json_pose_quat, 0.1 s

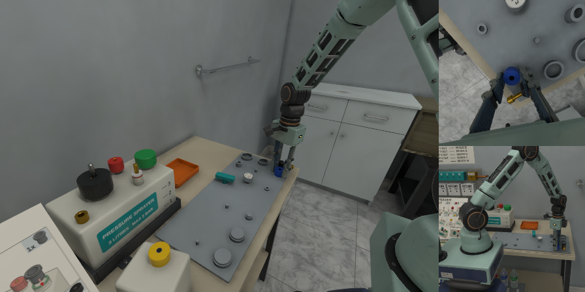R 353 -362 795, 0 -1 -100, 94 -34 1, 35. Base. Camera 224 315 1232, 44 -76 -47, -86 -51 3
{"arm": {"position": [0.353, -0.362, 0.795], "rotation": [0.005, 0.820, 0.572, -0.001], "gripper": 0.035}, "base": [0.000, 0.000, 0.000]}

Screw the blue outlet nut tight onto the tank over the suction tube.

{"arm": {"gripper": 0.020}}
